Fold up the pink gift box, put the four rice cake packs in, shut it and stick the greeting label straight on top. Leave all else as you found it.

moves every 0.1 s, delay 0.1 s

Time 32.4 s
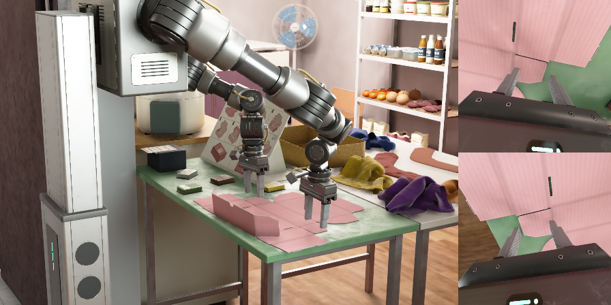C514 R561676723497600505448494585059e548578668 L521676791503600495448506585061e467579814

R499508500 L500508494
R497503502 L502503496
R497500505 L503500495
R497500504 L503500495
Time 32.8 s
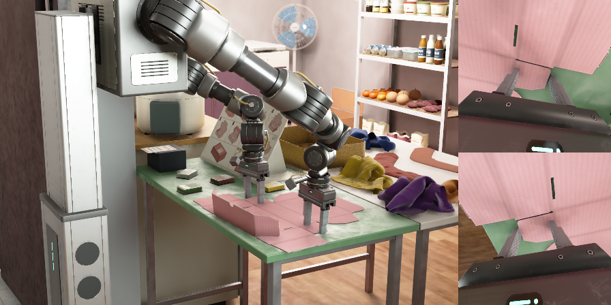C514 R561679724497600506448494585059e547580669 L521679789503600495448506585061e468581811

R498499504
L502499497499500499497
R499498503 L502498497
R499497503 L502497497
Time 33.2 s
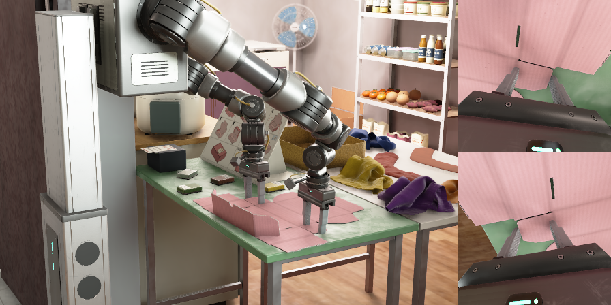C514 R561679724497600505448495585060e546580670 L521679789503600496448505585060e468581811

R498495503499500500500 L503495497501500500500
R498492504497500498500 L503492497503500502500
R497489505496500497500 L503488495504500503500
R496486506496500497500 L504486494505500503500
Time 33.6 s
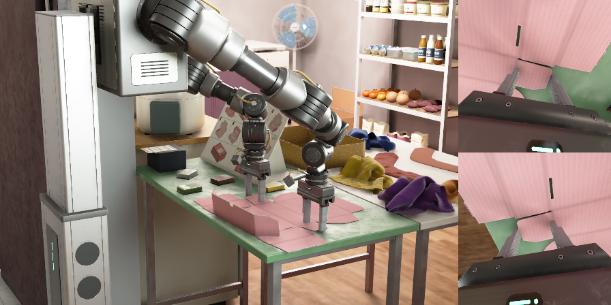C514 R561677724500600501448499585060e547579671 L521677789501600499447501585060e470580810

R495485508495499497500 L505485492505500503500
R495486508496499497500 L505486492504500502500
R496490507498500499500 L505490493502500501500
R498495504 L503495496
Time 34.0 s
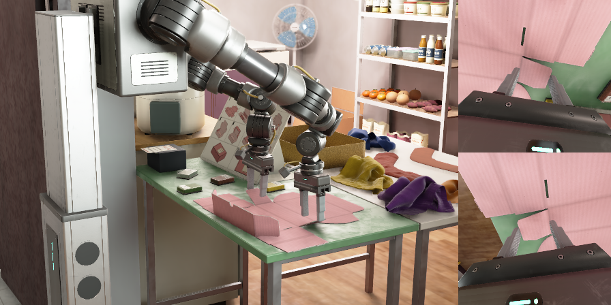C514 R559671726505600494448508585059e547577676 L522671787496600507447492585060e475578806

R502500497504500503500 L498500503496500497500
R506504490508499505500 L494504510492501495500
R508505486510500506500 L491505514490500494500
R508503488509500505500 L492504513492500495500
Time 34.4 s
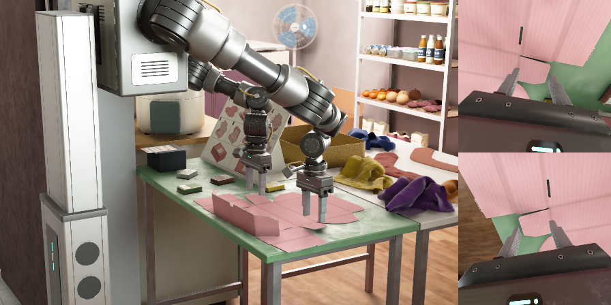C514 R561672723500600500447500585059e548577672 L521672789500600500448500585059e471578810

R505502492 L495501508495500497500
hold
hold
L500501500
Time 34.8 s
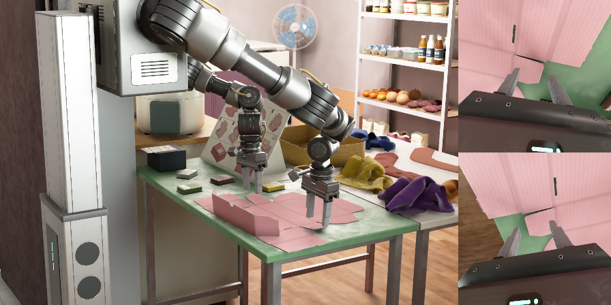C514 R563672721497600506448493585059e550578664 L519672792504600494448507585059e465579817

hold
R499502501 L500503499
R498508502501500501500 L501508498500500499500
R497513503 L502512497499500499500
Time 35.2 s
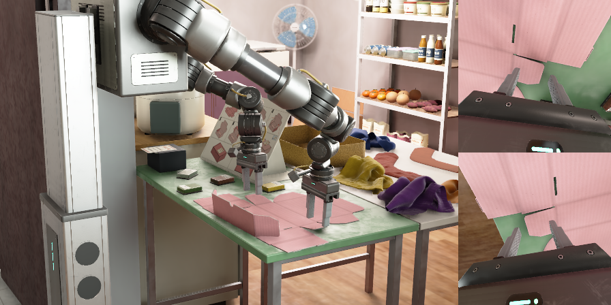C514 R563673721497600506448493585059e550578664 L519673791504600494448507585059e465579816

R497514504501500501500 L503514496
R497511506 L504511495
R496506506 L503506494
R496501505 L503501494499500499500
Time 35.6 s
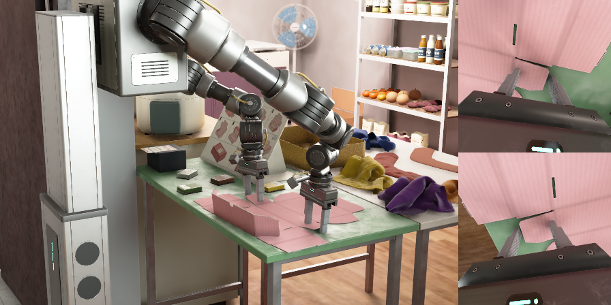C514 R561678723495600507448491585059e547580667 L521678790504600493448508585059e466582813

R497498504501500500500 L502499495
R498495503504500502497 L501496497496500498497
R498491503509500505500 L502491497491500495500e487497516
R498488502514500509500 L501487498486500492500e477497524
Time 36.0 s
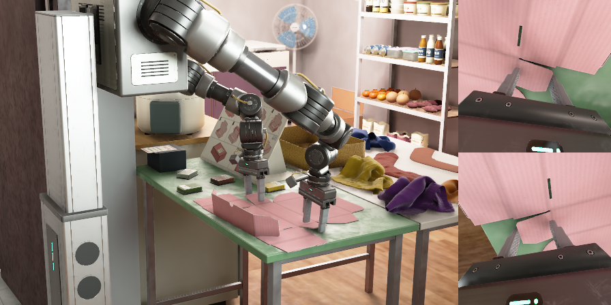C514 R561677724494599510448488585059e547581666 L521677788506599489448512584058e465582813

R498487503518500513492 L501486498482500490492e471500525
R499488502518499514486 L501487499480500490485e472502520
R500489501516499514500 L502489499480501491500e478502514
R500491502513499512494 L502492499482501494494
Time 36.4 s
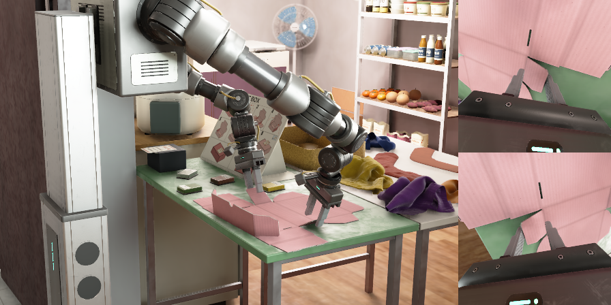C514 R560671725474590536453456577043e549581655 L522671788520590462452543577042e453582824

R499495502508499510500 L502495498486501497500
R498497504503498508493 L502497497492502500494
R497499505499497505500 L503499495496503503500
R497500506498497503496 L503500494498503504496
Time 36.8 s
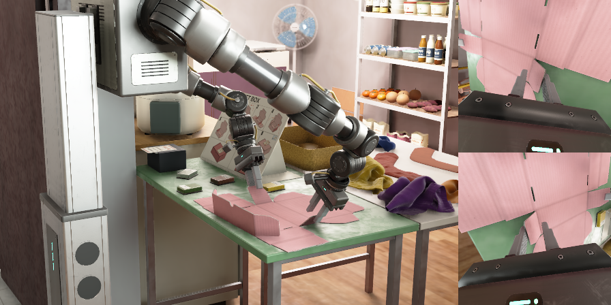C514 R559670726463584540457446572030e549579660 L523670786520584449455554571030e455581822

R497501505498497502500 L503500495500503503500
L501500497
R498500501499499500500 L501499499500501500500
L500500500500501500500
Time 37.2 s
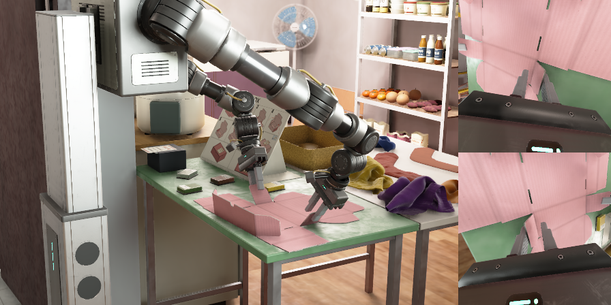C514 R559670728460584538456446572026e549578666 L524670785516584448455553572026e459581820

hold
hold
hold
R500499500500500500474 L500499499500500500474
hold
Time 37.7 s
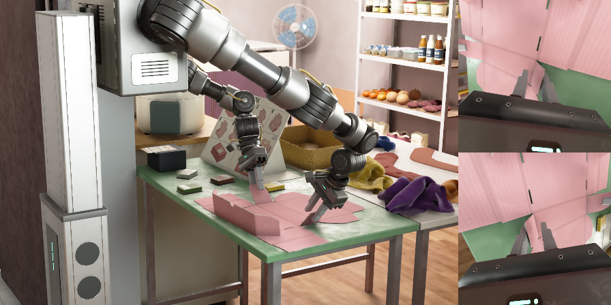C514 R559670728461584537456447572026e549578666 L524670785516584448456553572026e460580820

hold
R500500500 L500500500
hold
hold
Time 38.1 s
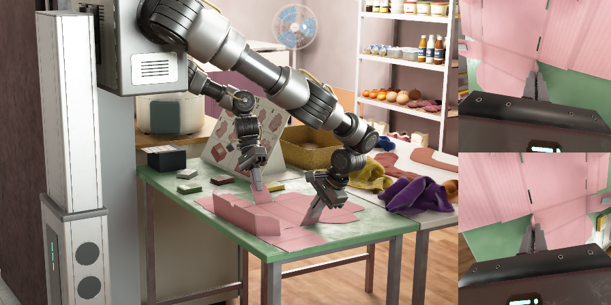C514 R559670728461584537456447572003e549578666 L524670785516584448456553572002e459580820

hold
hold
R498499499503498497500 L499499499501501496500
R496498498506497494500 L497498498502502492500
R494497496510496492500 L494497497503504488500
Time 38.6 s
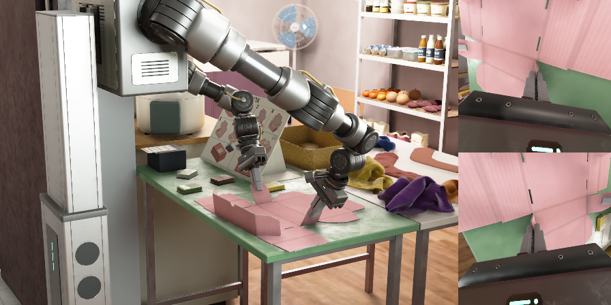C514 R559670727464584540453447570002e549580660 L523670785520584449459554574002e455581822

R493496495513493490500 L492497496504506484500
R492497493518489488500e496508453 L490498497503511479500
R491499491522485486500 L488499497503515475500
R491500491522482484500 L487501498505518473500
